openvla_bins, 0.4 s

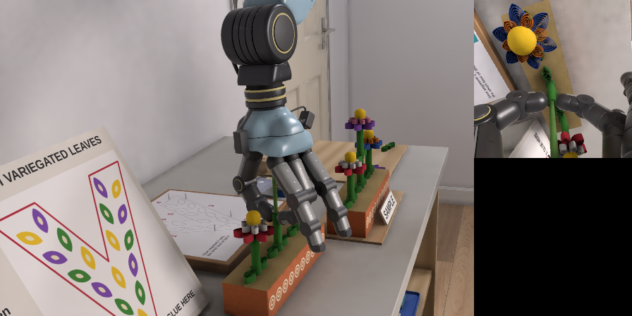R 62 94 852, 11 96 25, 68 11 -73, 9, tips 0 -19 159, 30 100 174, 0 14 161, -30 100 174. Camera 442, -7 -95 -29

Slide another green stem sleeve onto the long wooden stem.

127 122 126 128 128 128 31 128 123 128 128 130 127 128 133 128 128 130 127
